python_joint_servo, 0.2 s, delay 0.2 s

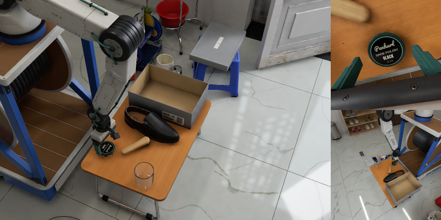R joints 2 93 110 0 -24 4, 529 -38 320, 0 0 -100, -9 -100 0, 95. Camera 1188 -877 1749, -27 60 -76, 91 42 1
arm.servo_j([0.030, 1.628, 1.924, -0.008, -0.414, 0.066])
arm.gripper.move(0.095)

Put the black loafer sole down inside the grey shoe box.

arm.servo_j([-0.108, 1.481, 2.010, -0.008, -0.351, 0.203])
arm.gripper.move(0.110)
